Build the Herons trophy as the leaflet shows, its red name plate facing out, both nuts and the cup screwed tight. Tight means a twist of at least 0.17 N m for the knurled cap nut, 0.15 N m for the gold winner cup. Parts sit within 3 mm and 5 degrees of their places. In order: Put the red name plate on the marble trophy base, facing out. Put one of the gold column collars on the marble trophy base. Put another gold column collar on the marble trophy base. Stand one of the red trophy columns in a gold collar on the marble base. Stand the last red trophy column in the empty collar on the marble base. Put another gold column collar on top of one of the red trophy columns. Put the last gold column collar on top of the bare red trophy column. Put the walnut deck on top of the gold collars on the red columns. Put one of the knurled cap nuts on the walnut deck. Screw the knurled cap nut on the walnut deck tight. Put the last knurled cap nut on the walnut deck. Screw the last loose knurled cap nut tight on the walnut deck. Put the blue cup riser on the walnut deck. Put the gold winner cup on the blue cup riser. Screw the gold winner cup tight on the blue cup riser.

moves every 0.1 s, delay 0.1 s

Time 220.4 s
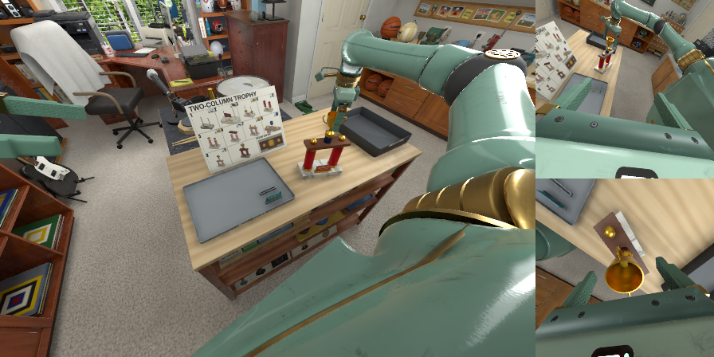C550 R560592394500600500516500599104e591533329 L434535301585536539547484413110e378556221

R501500499501459500500
R501500499501450500500e502501500
R500499499501449500500
R499499499501450500500
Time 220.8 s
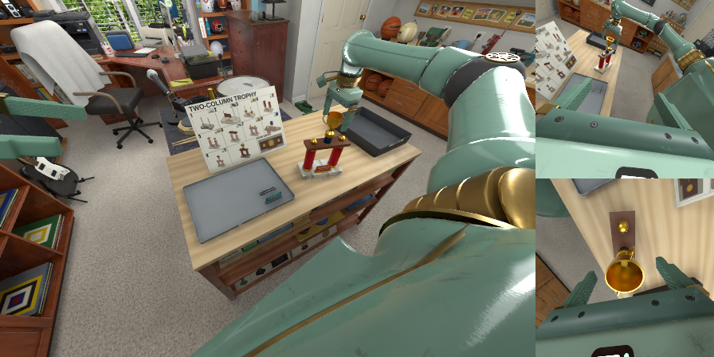C550 R560592394500600500456499590104e592534328 L434535301585536539547484413110e378557221

R500500500500450500500
R500500500501449499500
R500500499501449499500
R501499499501450500500
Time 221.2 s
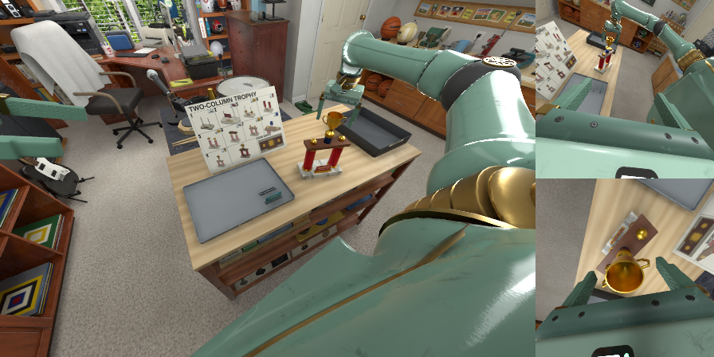C550 R560592394500600500406500533104e592535328 L434536301585536539547484413110e378557220

R500499500501450500500e500499501
R500500500501449500500
R500499500500449500500
R500499499501450499500
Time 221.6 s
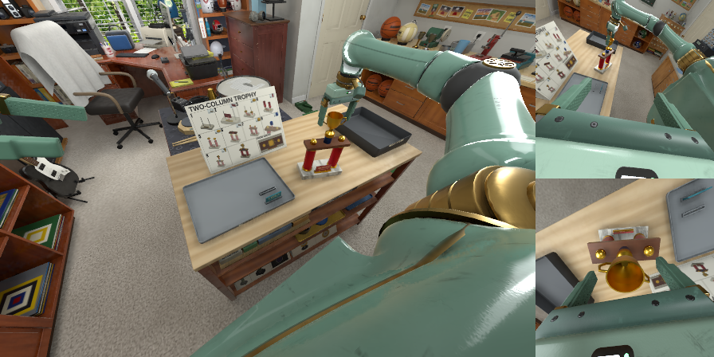C550 R560592394499600500410499457104e592536328 L434535301585536539547484413110e378557221

R500499499501449499500
R500500499501450500500
R500500500501449500500
R501500500501450500500
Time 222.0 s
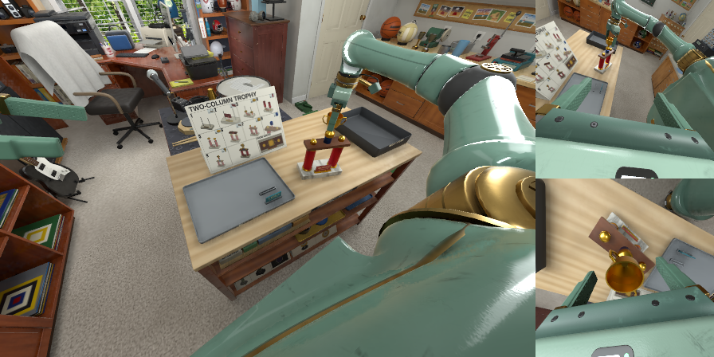C550 R560592394499600500466500406104e592537329 L434535301585536539547484413110e378557221

R500499500501449500500
R500499500501450499500e500499500
R500499499501450499500
R500499499501449500500
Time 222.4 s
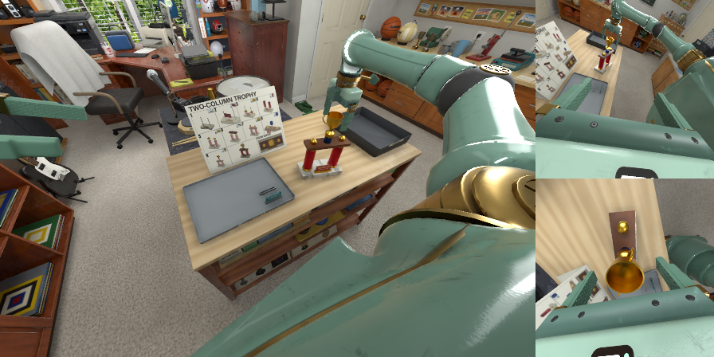C550 R560592394500600500542500409104e592538329 L434535301585536539547484413110e378556221

R501500499501450500500
R501500500501450500500
R500500500501450500500
R499499500501449500500
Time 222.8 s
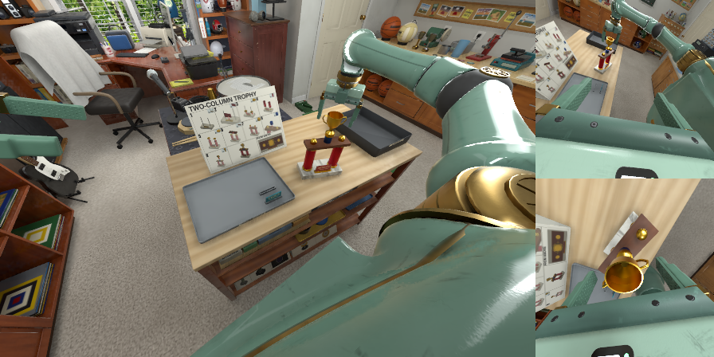C550 R560592394499600500593501464104e592539328 L434535301585536539547484413110e378556221

R500499499501449499500
R501499499501450499500e501499499
R500500499501450500500
R500499500500449500500
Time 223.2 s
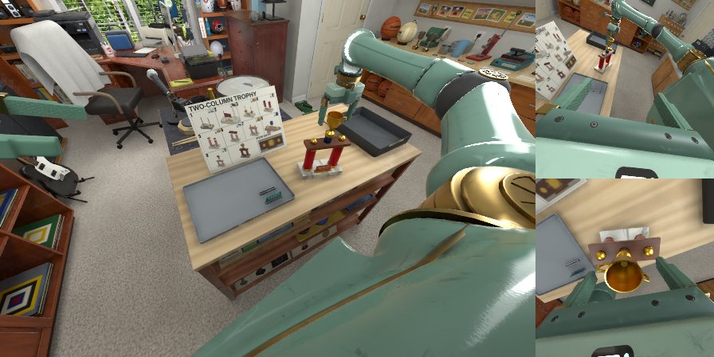C550 R560592394500600500592500540104e592540329 L434535301585536539547484413110e378556221

R500500500500452500500
R500500500501471500500
R500499499501491500500
R500499499500499500500
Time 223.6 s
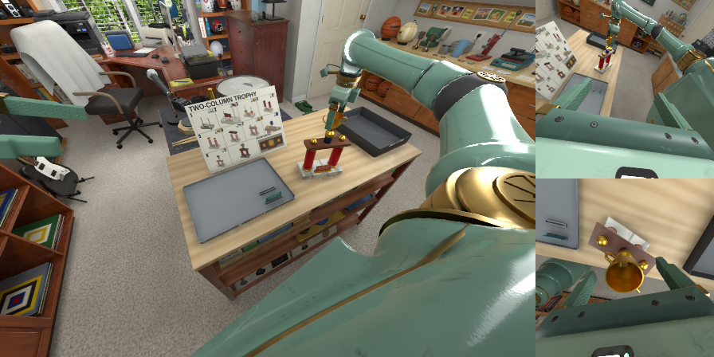C550 R560592394500600500557500582104e592541329 L434535301585536539547484413110e378556221

R500499500500500500460
R500500500500500500460
R500500499500500500460
R500500499500500500460
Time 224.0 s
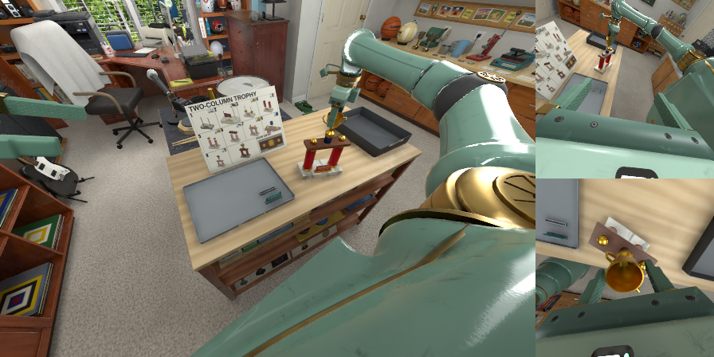C550 R560592394500600500556500583064e592541329 L434535301585536539547484413110e378556221

R501499500500501500460
R501499500500501500490
R500499500500500500490
R500499500500500500490
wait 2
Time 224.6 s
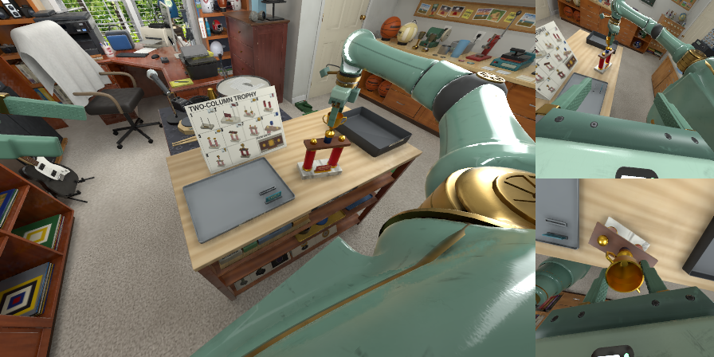C550 R560592394500600500557500582055e592541329 L434535301585536539547484413110e378556221

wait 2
R501499500500522500500
R501499500499544500500
R500499500499550500500
R500499499499551501500
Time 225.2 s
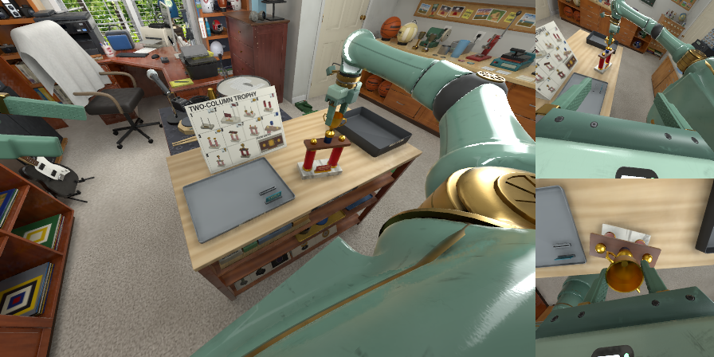C550 R560592394500600500586500552055e592540329 L434535301585536539547484413110e378556221

R500499499499551501500e501496499
R500499500499551501500
R500499500499551501500
R501500500499551502500
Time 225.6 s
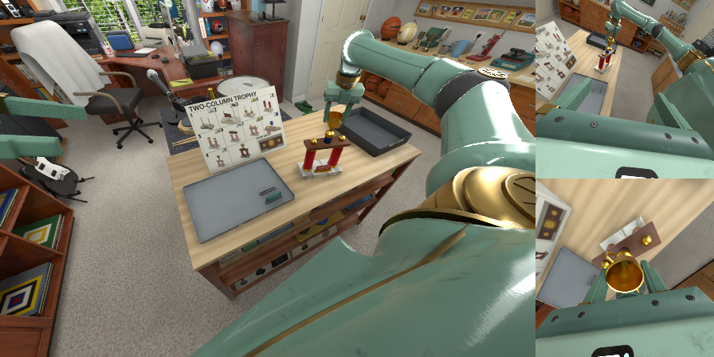C550 R560592394501600500597499476055e592539329 L434535301585536539547484413110e378556221

R501500500500551502500
R501500500500551501500e502495499
R501500500500551501500
R501500500500551501500
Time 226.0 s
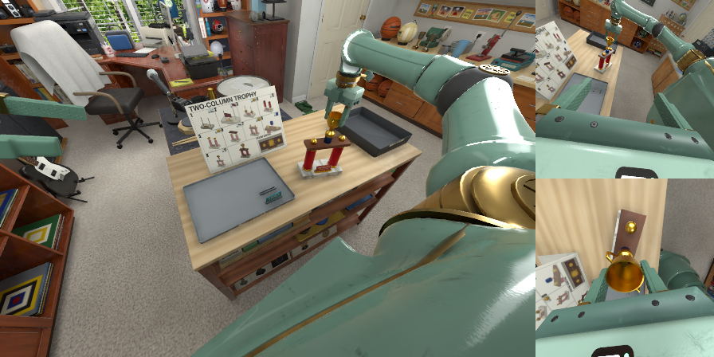C550 R560592394501600500551499414055e592538329 L434535301585536539547484413110e378556221

R501500500500551501500
R501500500500552501500
R501500500500551501500
R501500499500551501500
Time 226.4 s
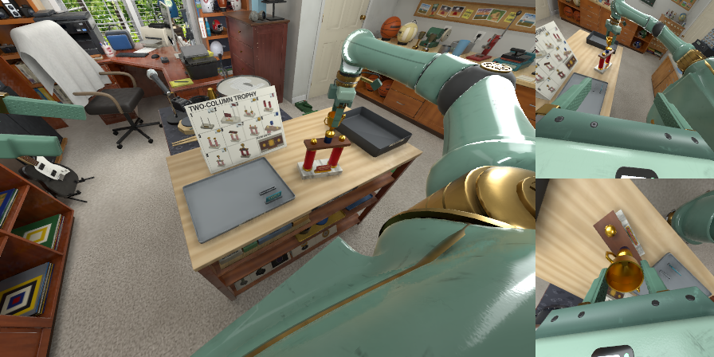C550 R560592394500600500476500403055e592537329 L434535301585536539547484413110e378556221

R501500499499551500500e501495499
R501500499499550500500
R501500499499551500500
R501500499499551501500
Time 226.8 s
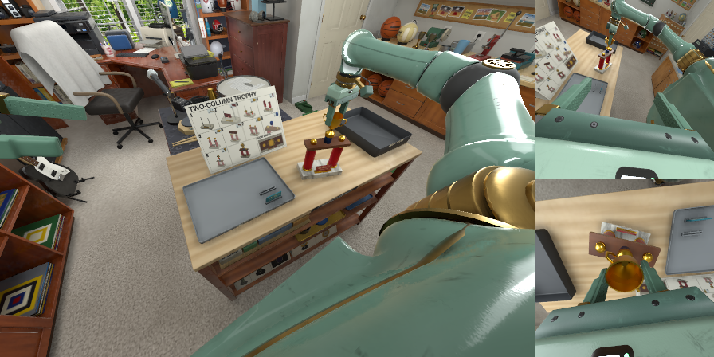C550 R560592394500600501414500449055e592536329 L434535301585536539547484413110e378556221

R501500499499551501500
R500500499499552501500
R500500499499551501500
R500500499499551502500e501495500
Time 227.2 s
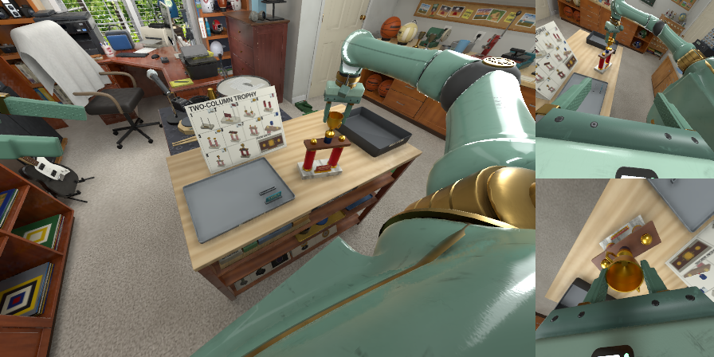C550 R560592394501600500403501525055e592535329 L434535301585536539547484413110e378556221

R500500499499551502500
R500500499500551501500
R500500499500551501500
R500500499500551501500
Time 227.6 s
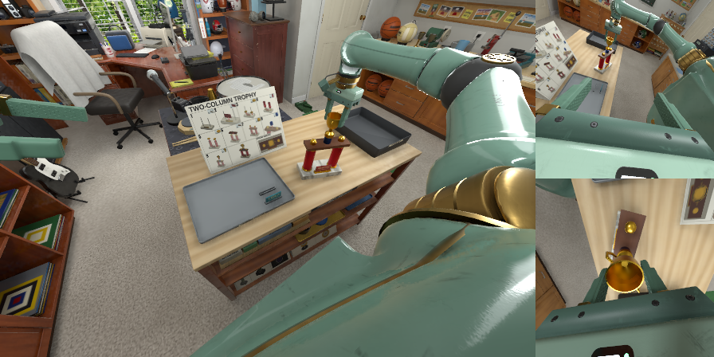C550 R560593394501600500449501586055e591534329 L434536301585536539547484413110e378557221

R500500499500551501500
R500500499500547501500
R500500500500530500500e500495500 Le499500500
R500500500500510500500
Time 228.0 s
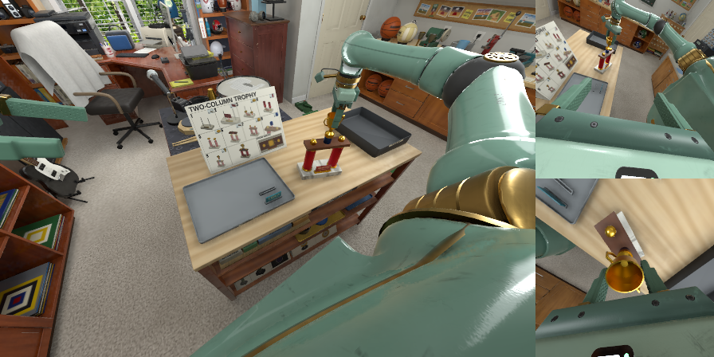C550 R560592394500600500518500598055e592533329 L434536301585536539547484413110e378557221

hold
hold
R500500499500500500540
R500500499500500500540
